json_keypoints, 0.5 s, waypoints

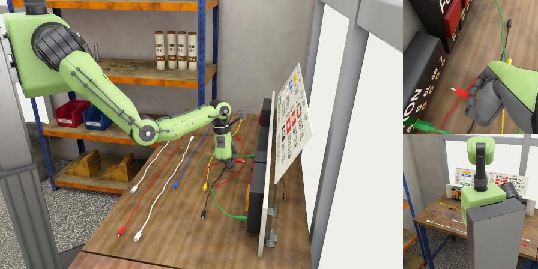R 596 -305 54, 56 16 -81, -65 -53 -55, 0, tips 17 39 106, 19 55 108, 6 45 63, -10 43 55. Base. Camera -91 -1157 697, 48 76 -44, 84 -54 0
{"arm": {"points": [528.9, -324.0, 151.5, 602.8, -299.7, 59.6, 589.8, -310.2, 48.6], "thumb": [17.0, 39.2, 106.3], "index": [18.8, 54.8, 107.5], "middle": [6.3, 44.7, 62.5], "ring": [-9.8, 42.9, 55.2]}, "base": [0.0, 0.0, 0.000]}

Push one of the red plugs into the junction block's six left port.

{"arm": {"points": [544.7, -325.8, 134.7, 616.0, -297.8, 41.9, 603.1, -308.5, 30.9], "thumb": [18.4, 45.3, 103.3], "index": [20.3, 48.7, 104.6], "ring": [-9.8, 42.2, 55.8]}}
